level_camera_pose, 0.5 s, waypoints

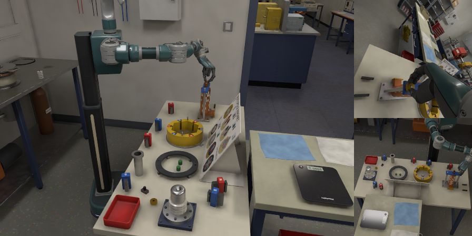R 193 577 1652, -10 98 -15, 79 -1 -62, 10, tips 8 36 122, 25 58 124, 8 65 124, -10 43 56, -22 41 51. Base. Camera 1601, 0 46 89, 100 0 0
R548644663490598485579499438010t500500500i500500500m500500500r500500500l500500500 B500500500

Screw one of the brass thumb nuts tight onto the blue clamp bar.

R548645663488598486573500431000t511522491i497490496m498488495l500500501
